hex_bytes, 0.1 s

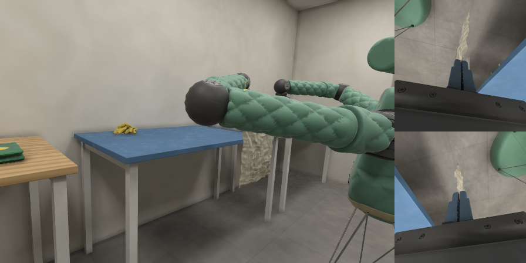R 476 109 1310, -7 99 -7, 69 0 -72, 2. L 246 109 1088, 25 94 24, -69 0 72, 2. Base. Camera 1040, 1 14 99, 100 -4 0

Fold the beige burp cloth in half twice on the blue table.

7F47FD79D800800800FFF7E37FF7A0800800800FFF800800800
